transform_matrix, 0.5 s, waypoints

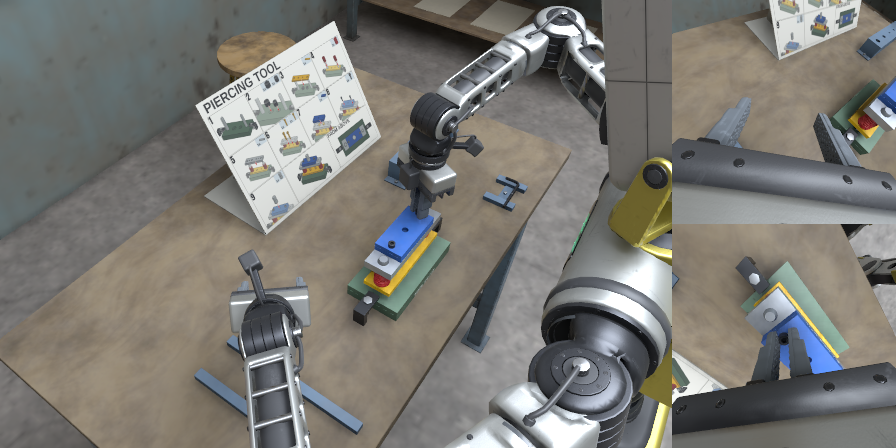R 380 -134 139, 0 0 -100, -87 49 0, 12. L 489 170 159, 51 -64 -57, -78 -63 0, 76. Base. Camera 115 562 879, 37 -57 -73, -84 -54 0
right matrix: -0.491 -0.871 0.000 0.380 -0.871 0.491 0.005 -0.134 -0.004 0.002 -1.000 0.139; gripper: 0.012
left matrix: 0.359 -0.779 0.514 0.489 -0.444 -0.627 -0.640 0.170 0.821 0.002 -0.570 0.159; gripper: 0.076
base: 0.000 0.000 0.000

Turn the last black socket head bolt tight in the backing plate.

right matrix: -0.999 0.033 0.004 0.380 0.033 0.999 0.002 -0.134 -0.004 0.002 -1.000 0.139; gripper: 0.000
left matrix: 0.359 -0.779 0.515 0.490 -0.444 -0.627 -0.640 0.170 0.821 0.001 -0.570 0.159
